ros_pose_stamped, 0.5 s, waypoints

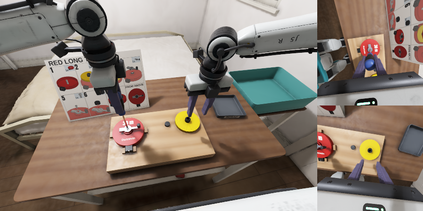R 424 -199 950, 0 0 -100, 2 -100 0, 48. L 440 80 1015, 1 0 -100, 100 3 1, 29. Base. Head -8 50. Camera 145 -11 1348, 64 -9 -77, -14 -99 0
right_pose: {position: {x: 0.4240, y: -0.1992, z: 0.9498}, orientation: {x: 1.000, y: 0.010, z: -0.002, w: 0.000}}
right_gripper: {position: 0.0485}
left_pose: {position: {x: 0.4397, y: 0.0802, z: 1.0153}, orientation: {x: 0.697, y: 0.717, z: 0.003, w: 0.001}}
left_gripper: {position: 0.0289}
base: {forward: 0.0000, left: 0.0000, turn_left: 0.000}
head: {pan: -0.140, tilt: 0.872}

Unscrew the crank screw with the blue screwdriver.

right_pose: {position: {x: 0.4245, y: -0.1993, z: 0.9494}, orientation: {x: 1.000, y: 0.010, z: -0.002, w: 0.000}}
left_pose: {position: {x: 0.4407, y: 0.0803, z: 1.0193}, orientation: {x: 0.739, y: 0.674, z: -0.003, w: 0.001}}
left_gripper: {position: 0.0210}
